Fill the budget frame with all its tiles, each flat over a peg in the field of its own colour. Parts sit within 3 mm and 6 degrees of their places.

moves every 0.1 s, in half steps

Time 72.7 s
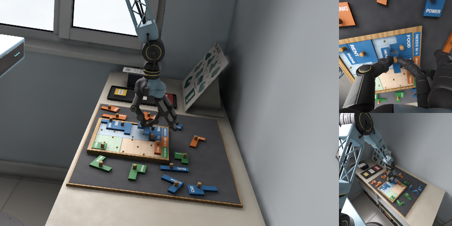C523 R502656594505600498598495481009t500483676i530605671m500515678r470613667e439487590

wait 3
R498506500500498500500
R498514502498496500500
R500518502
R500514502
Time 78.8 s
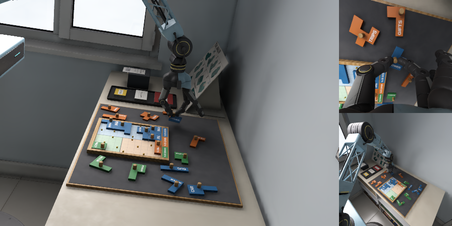C523 R527654625508600501599492513008t500483676i530606670m500515679r470611668e446503601

R434478457500544502500i500498501r500498501
R413490444500558502500
R403496434500566502500
R395500429500572502500r500497502
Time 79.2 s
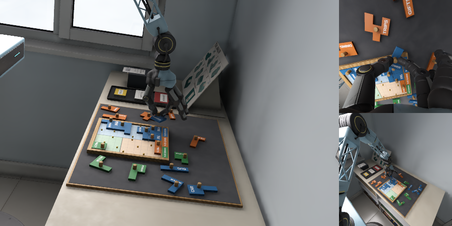C523 R510652613507600499596493472008t500483676i530606670m500515679r470609669e436492602

R395500427500572502500
R394500427498572502500
R395500429498570502500
R401502434500568504500
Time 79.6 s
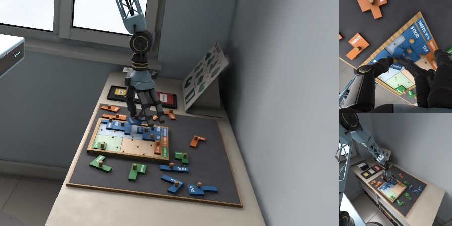C523 R488652598505600496570493429008t500483676i530606670m500515679r470606671e427484603

R411502440500562504500
R430502449498548502500
R444506465498536502500
R465514478498524502500
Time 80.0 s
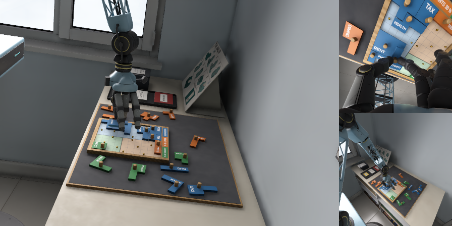C523 R474653589503600494543494410008t500483676i530606670m500515679r470606671e423480602

R481518485500514502500
R490516492500506500500
R496508496500502500500
R498504500
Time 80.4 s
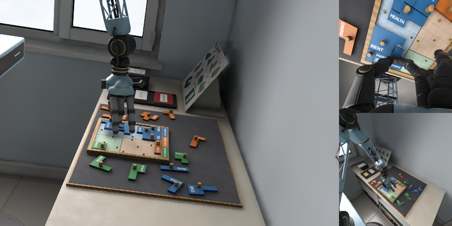C523 R473655588502600494539494408008t500483676i530606670m500515679r470606671e424481601

hold
hold
hold
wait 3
R502506500498500500500
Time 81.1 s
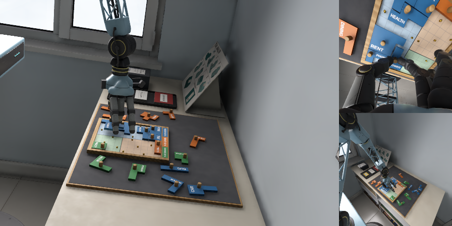C523 R473656588502600494540494408008t500483676i530606670m500515679r470606671e424481602

R502514500
R502518500498498502500
R500514498
R500510498500500500500
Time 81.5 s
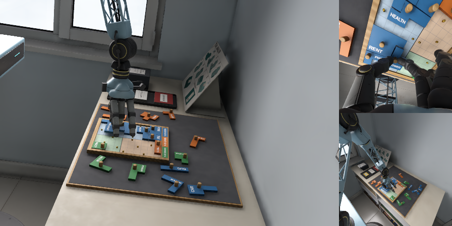C523 R473659588501600493540493409008t500483676i530606670m500515679r470606671e426484603

R498510500
R500508502
R500508502t500504499m500494498
Rt500501499m500498499
